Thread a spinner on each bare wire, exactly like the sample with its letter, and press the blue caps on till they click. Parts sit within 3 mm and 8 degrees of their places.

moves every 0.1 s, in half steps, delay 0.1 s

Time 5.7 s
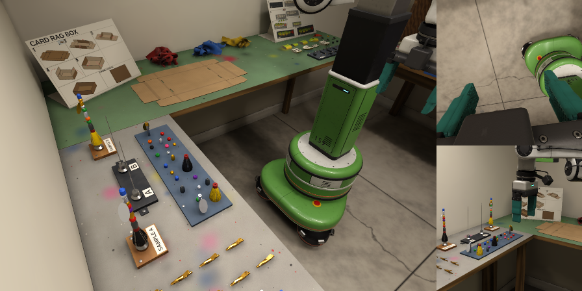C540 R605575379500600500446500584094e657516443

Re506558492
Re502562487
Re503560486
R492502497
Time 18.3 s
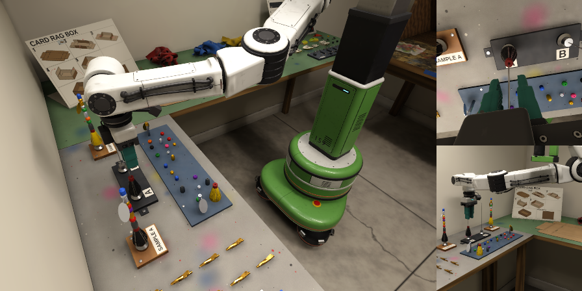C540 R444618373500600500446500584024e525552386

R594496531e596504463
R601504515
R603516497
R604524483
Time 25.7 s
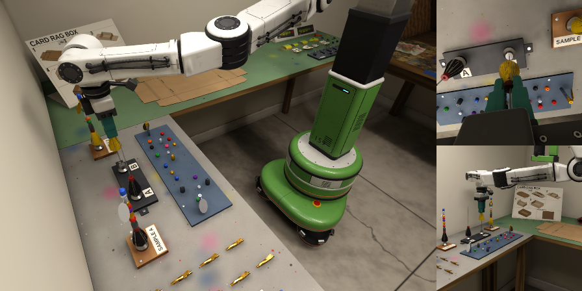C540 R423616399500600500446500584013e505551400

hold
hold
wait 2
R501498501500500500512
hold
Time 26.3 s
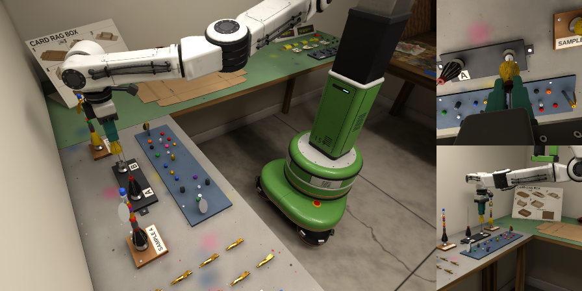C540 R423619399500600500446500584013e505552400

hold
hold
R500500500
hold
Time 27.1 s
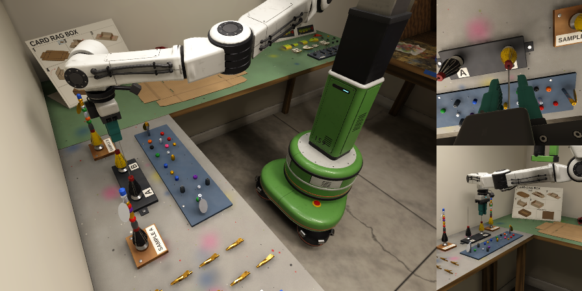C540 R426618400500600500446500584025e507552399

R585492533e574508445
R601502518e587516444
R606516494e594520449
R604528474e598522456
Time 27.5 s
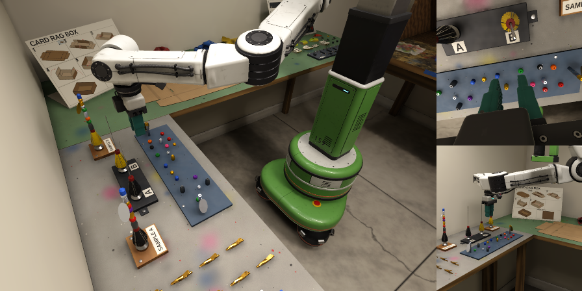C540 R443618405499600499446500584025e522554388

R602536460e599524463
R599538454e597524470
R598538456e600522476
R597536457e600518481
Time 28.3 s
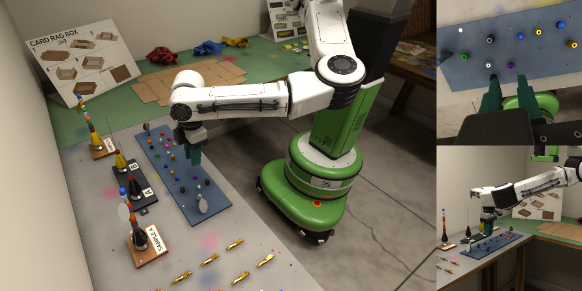C540 R484634389500600500446500584025e563563378

R547554481
R526544490
R507528496
R501512499
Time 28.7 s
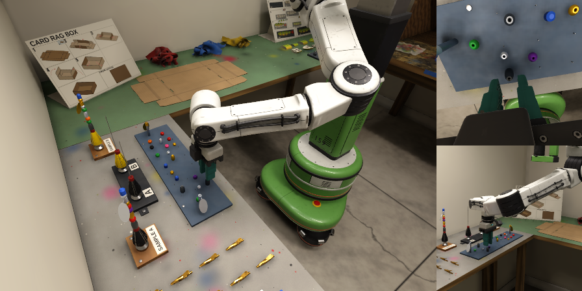C540 R492644385500600500446500584025e573568380

hold
hold
hold
R500506500
R500514500
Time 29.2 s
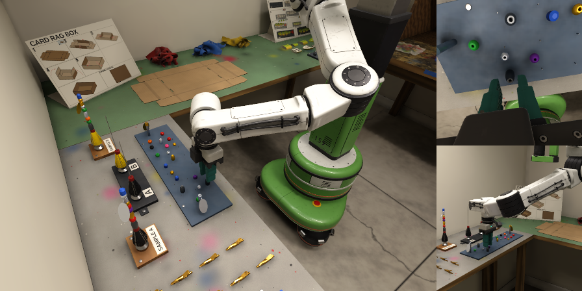C540 R493645385500600500446500584025e573569380

R499524501
R499530501
R500526503e496508504
R501518501
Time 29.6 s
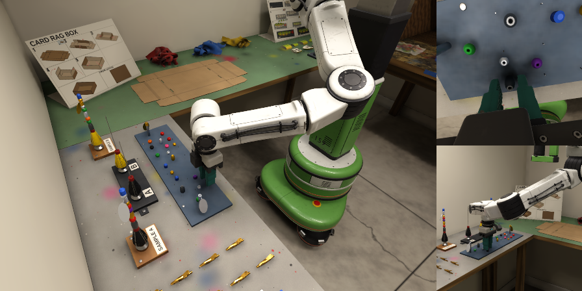C540 R492650385500600500446500584025e573571381

R501508499
R500504500
hold
R500500500500500500476
R500498500
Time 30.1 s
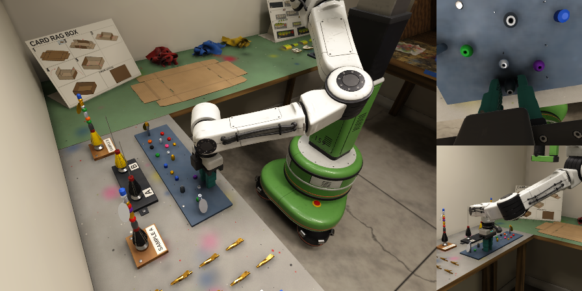C540 R493652385500600500446500584025e572572381

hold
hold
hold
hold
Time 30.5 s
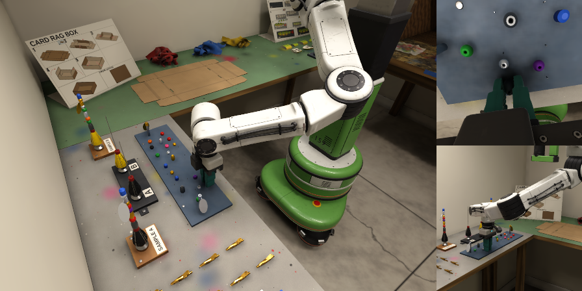C540 R493652385500600500446500584014e572572381

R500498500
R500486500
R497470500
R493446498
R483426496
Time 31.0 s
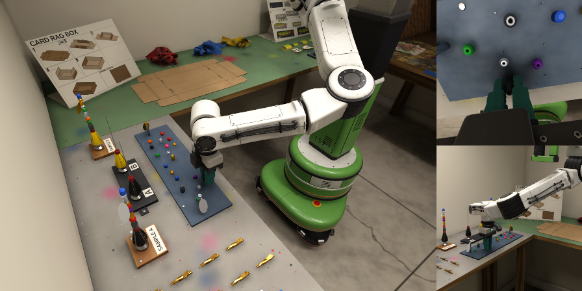C540 R492649385500600500446500584014e572570381

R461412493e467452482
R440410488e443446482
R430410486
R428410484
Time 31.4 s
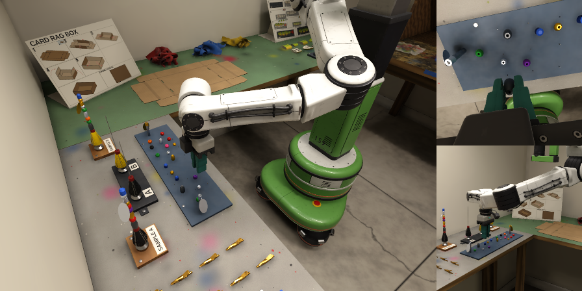C540 R485632383500600500446500584015e566561377

R428410484
R430410486
R430410486e432444503
R428412484e430440507
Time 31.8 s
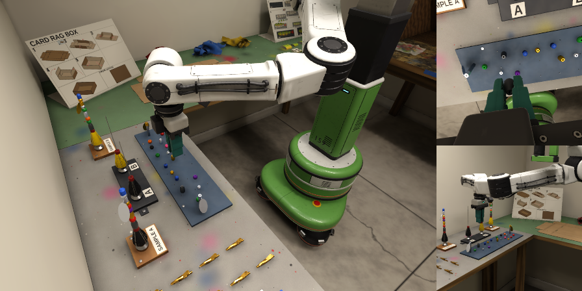C540 R470614380500600500446500584014e552552377

R424418483
R422428480
R420448476
R423468476
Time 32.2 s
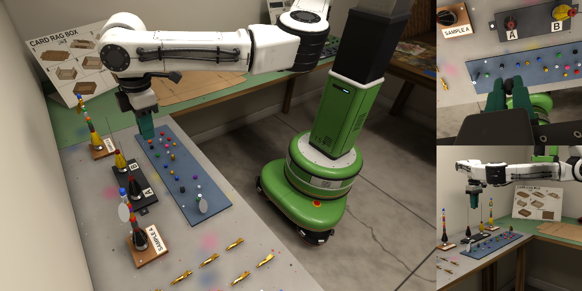C540 R454597376500600500446500584014e537541379

R439486478
R458498484
R481502491
hold
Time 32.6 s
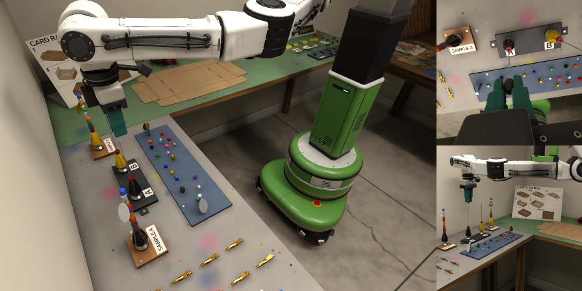C540 R441592372500600500446500584014e522538386

hold
hold
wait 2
R500502500
hold
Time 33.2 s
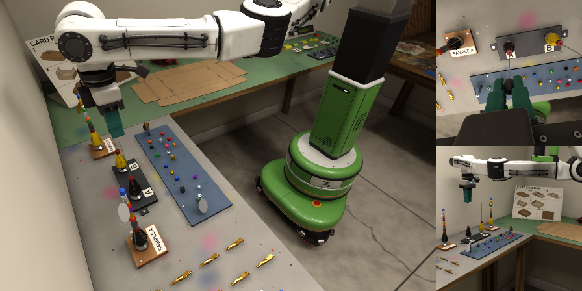C540 R441593371500600500446500584014e522538386

hold
hold
R501508501
R501518501
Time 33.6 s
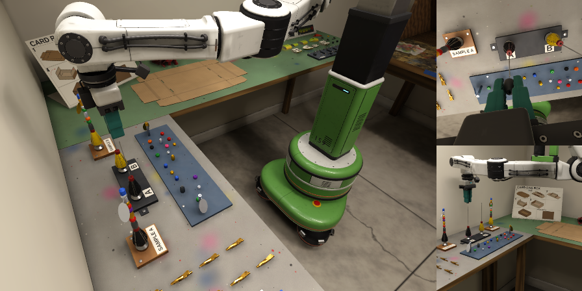C540 R440593371500600500446500584014e522538386

R501522501
R501520501
R500522500
R500528500e499510501
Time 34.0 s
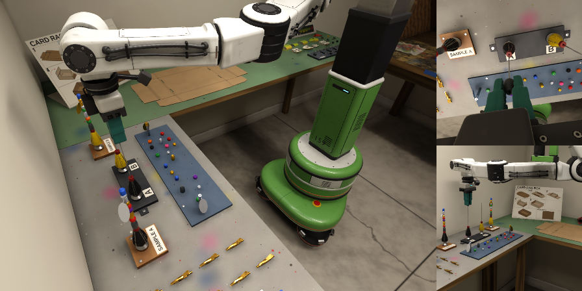C540 R441598371500600500446500584014e522540386

R500544500e501514501
R501560501
R501572501
R500568500
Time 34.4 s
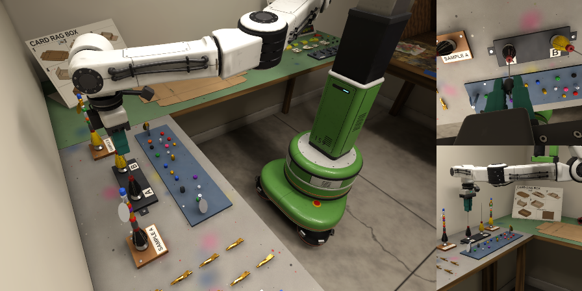C540 R441608371500600500446500584014e522544386

R500554500
R500538500
R500518500
hold
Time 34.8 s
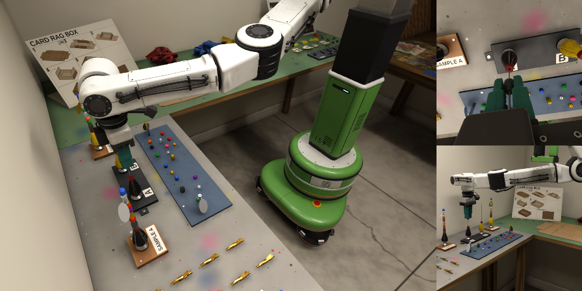C540 R441619371500600500446500584014e521551388

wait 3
R501498501500500500511
hold
hold
R500500500
hold
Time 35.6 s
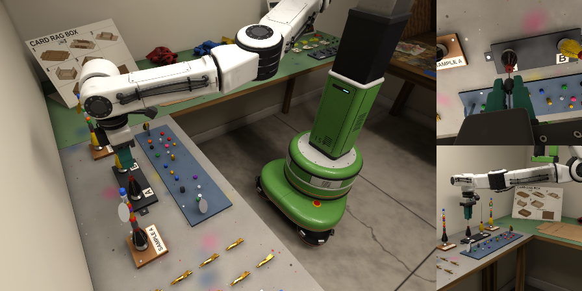C540 R441619371500600500446500584019e521551388

hold
R503500500
R512498508
R529496517
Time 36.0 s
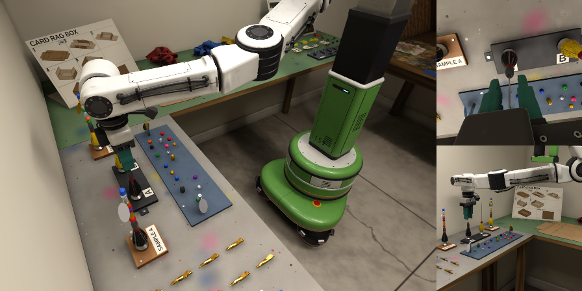C540 R441619371500600500446500584025e521551388

R554492532e562500467
R576496541e584502461
R591516533
R594544519
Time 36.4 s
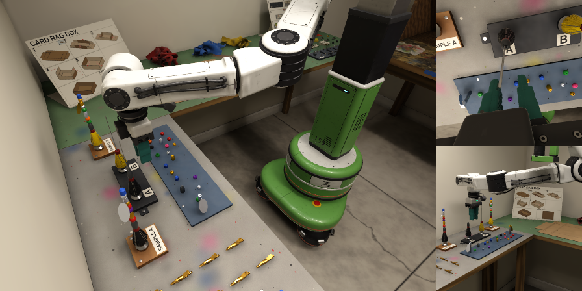C540 R453618378500600499446500584025e533551382

R583568502
R571582492e561542495
R554586488
R540580490
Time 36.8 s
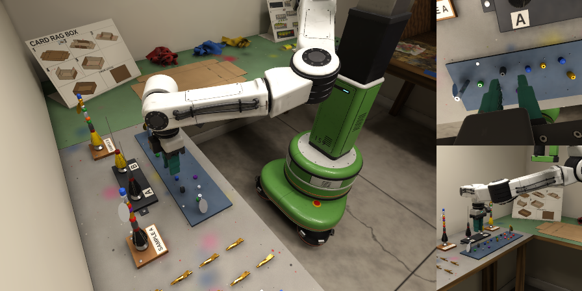C540 R469633378500600500446500584025e550559379

R523564495
R510542499
R503520497
hold
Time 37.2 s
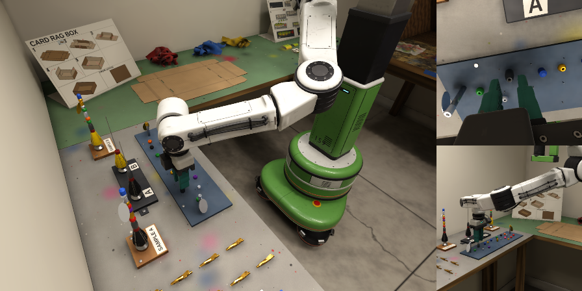C540 R474645377500600500446500584025e554567381

hold
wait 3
R499498501
hold
hold
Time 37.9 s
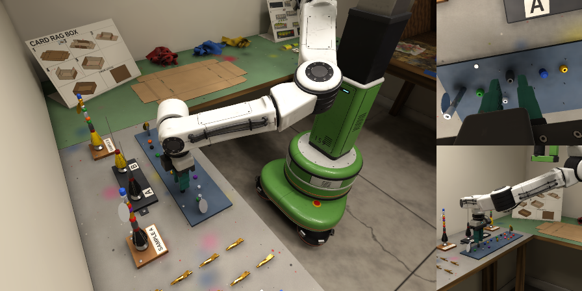C540 R474645377500600500446500584025e554567381

hold
R500506500
R501514501
R501524501
R500528500
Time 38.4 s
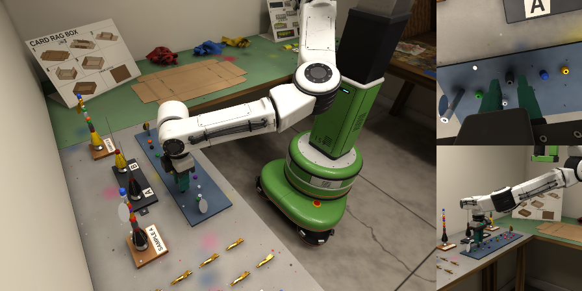C540 R474647377500600500446500584025e554568381

R500526500
R499518501e494504503
R500510500
hold
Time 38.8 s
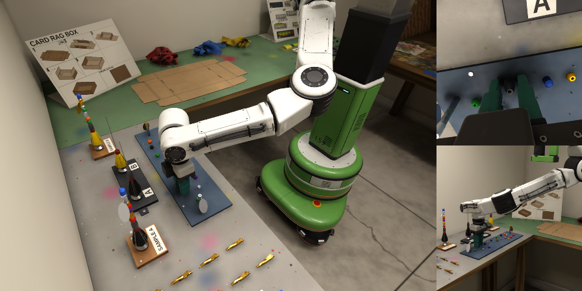C540 R473652377500600500446500584025e553570382

hold
R500498500500500500476
hold
hold
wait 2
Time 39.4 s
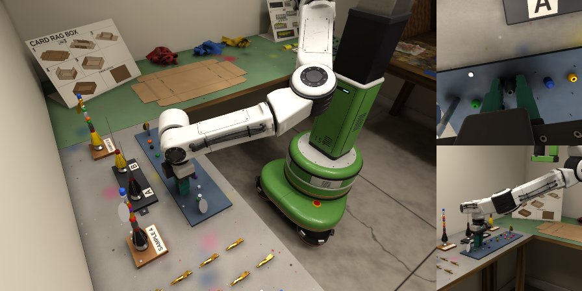C540 R474652377500600500446500584017e553570382

hold
R501496501
R501486501
R499470501
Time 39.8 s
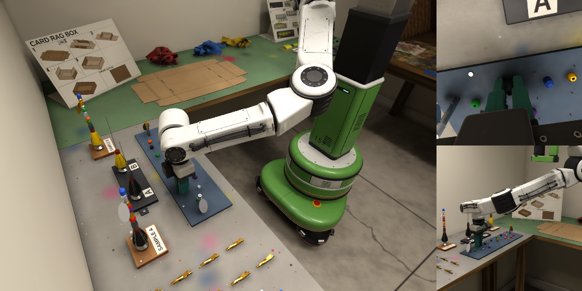C540 R474651378500600500446500584013e553570382

R491444505
R481424512
R462412521e471452489
R445410532e449450495
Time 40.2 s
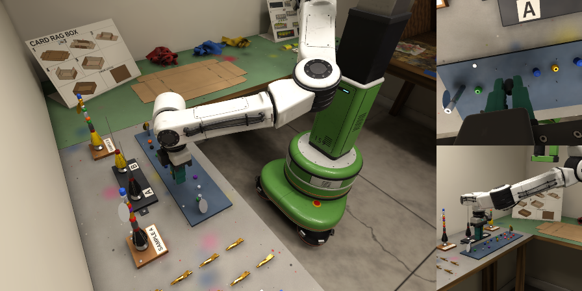C540 R471639379500600500446500584013e553566380

R435410538e439452502
R435412538e437454506
R435412536e436454510
R433410537e434454514
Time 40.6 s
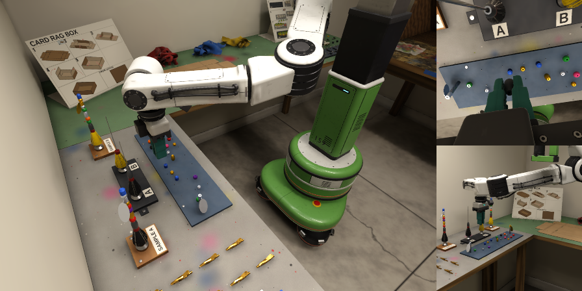C540 R458621386500600500446500584013e541555380

R433410540e433450519
R433412537
R431418534
R425430531
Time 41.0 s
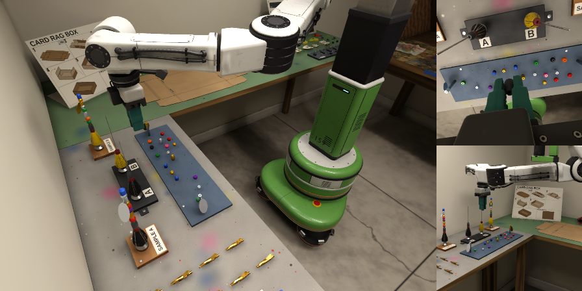C540 R444602394500600500446500584013e527545384

R420448525
R419466518
R433484510
R455496504
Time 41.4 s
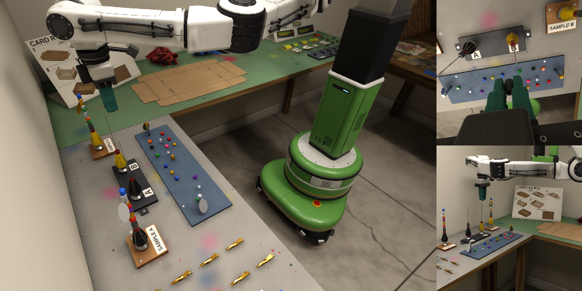C540 R427592399501600500446500584013e511538393

R479502501
hold
R500500500
hold
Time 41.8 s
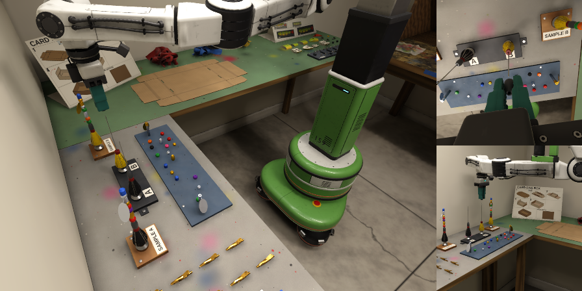C540 R423592399500600500446500584013e505538398

hold
R501510499
R501520499
R500524500
R500520500
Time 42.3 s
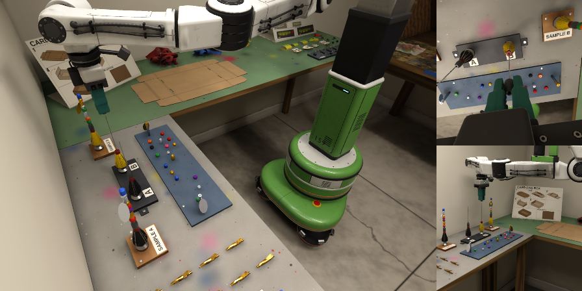C540 R423595398500600500446500584013e505539398

R500520500e499506501
R500526500e503508500
R501544501e503516500
R501562501e498530504
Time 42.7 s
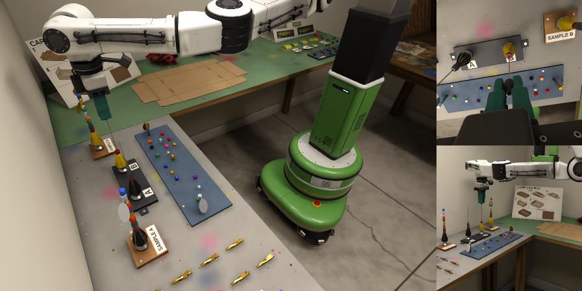C540 R423601399500600500446500584013e505541398

R500570500
R500570500
R500556500
R500536500
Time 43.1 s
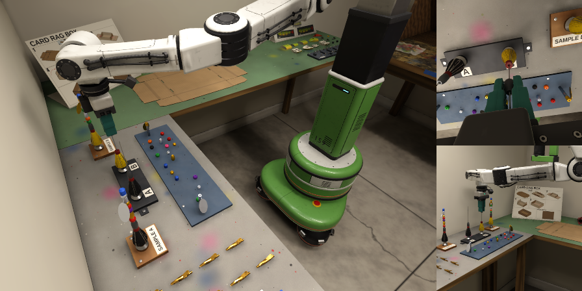C540 R423615399500600500446500584013e505548400

R500516500
hold
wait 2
R500500500500500500512
hold
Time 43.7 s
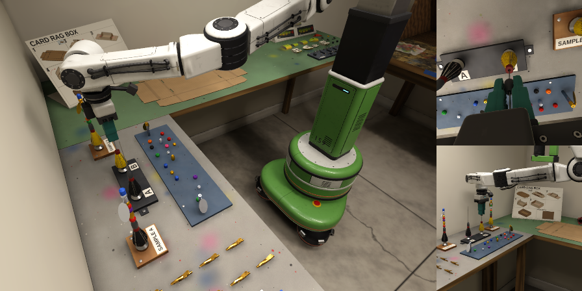C540 R423618398500600500446500584013e505551401

hold
R501498501
hold
hold
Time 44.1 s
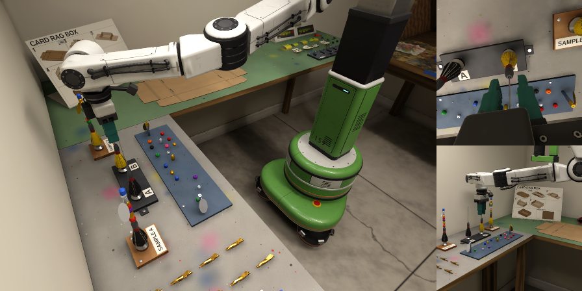C540 R423618399500600500446500584025e505551401

R506498503
R514498509
R532496520
R552492533
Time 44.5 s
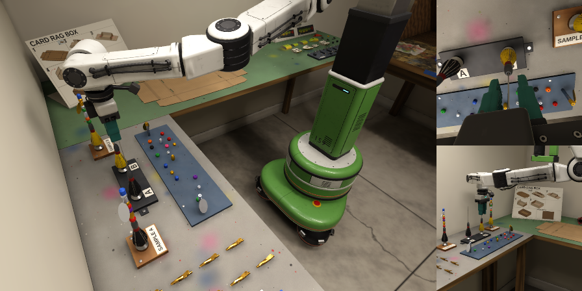C540 R425618400500600500446500584025e506551399

R567494547e558504454
R573502561e554506461
R568518571e544516473
R556538576e530530488
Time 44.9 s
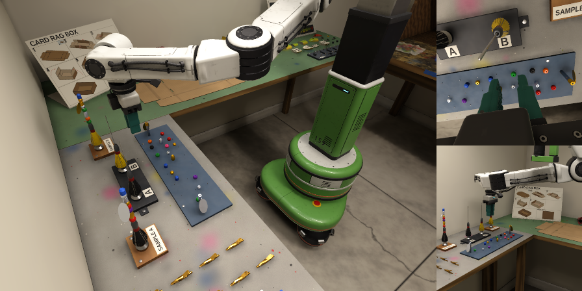C540 R438618411500600500446500584025e517552391

R548552578e514536501
R544556580e511540506
R541556574e505536509
R537560569
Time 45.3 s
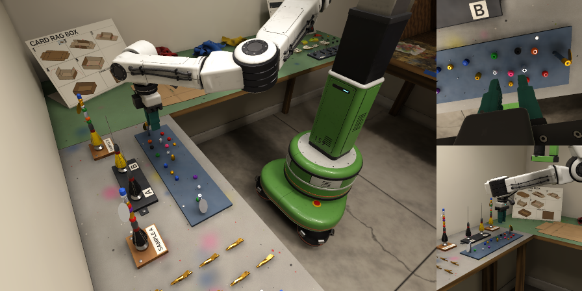C540 R448629427500600500446500584025e521559390

R530562559
R524564546
R516556529
R509542516
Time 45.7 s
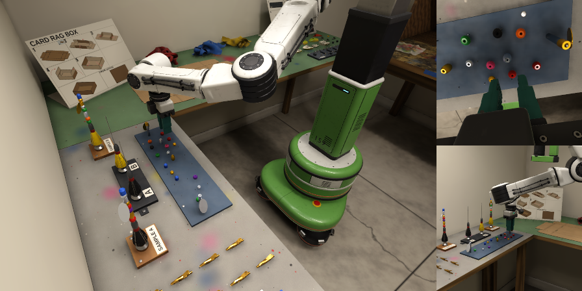C540 R454642438500600500446500584025e522567393

R504524504
R500510500
hold
hold
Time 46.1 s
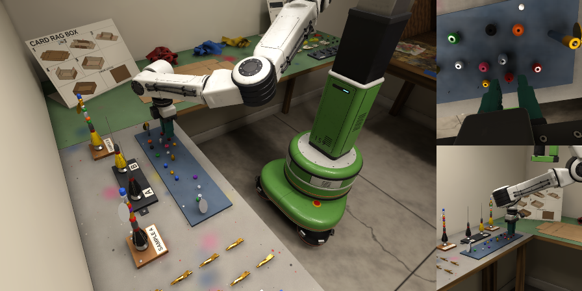C540 R454646439500600500446500584025e522571395

hold
R501512499
R501526499e501508504
R500534500e500510506
R501528501
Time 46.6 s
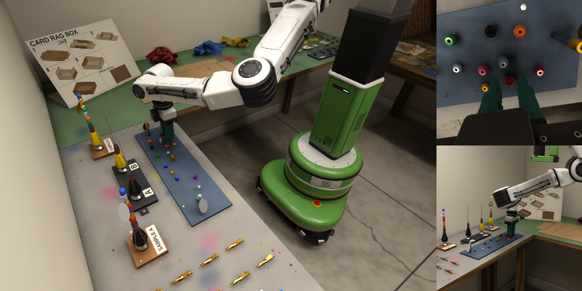C540 R454650439500600500446500584025e522572395

R501518501
hold
hold
R500498500500500500475
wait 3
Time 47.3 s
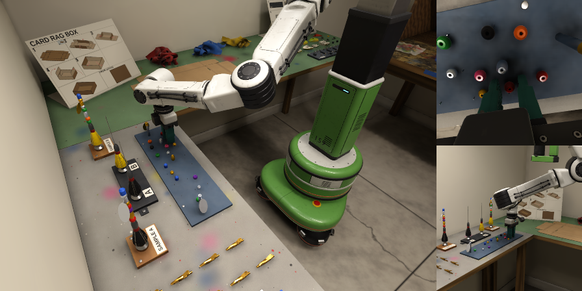C540 R454653439500600500446500584025e522574396

hold
hold
hold
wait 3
R500498500
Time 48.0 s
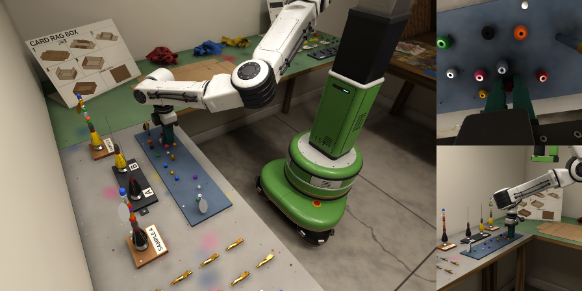C540 R454653439500600500446500584014e522574396

R500486500
R499470499
R499446490
R498428477
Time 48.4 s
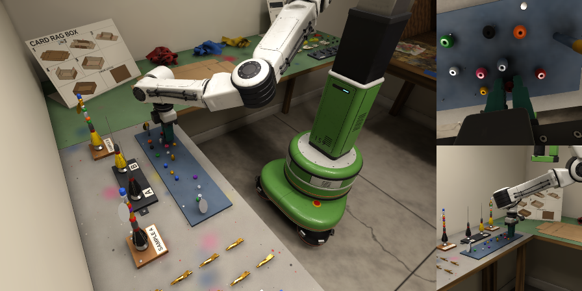C540 R454650439500600500446500584014e522573395

R495420453e513452469
R490422430e517448468
R488422416e521452470
R488424416e521452473
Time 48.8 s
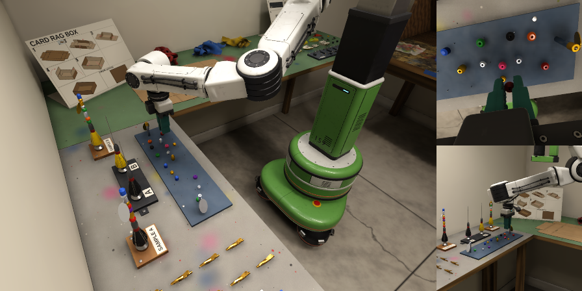C540 R453635429500600500446500584014e525564390

R488424416e518452475
R488424416e514452479
R486424415e513454482
R488424416e509454486
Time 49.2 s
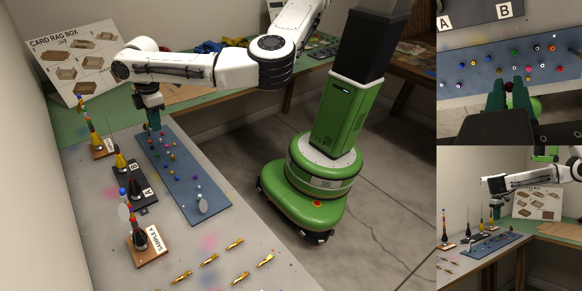C540 R451619412500600500446500584014e528554385

R489424415e506454489
R486424415e503452492
R484432414
R478442414
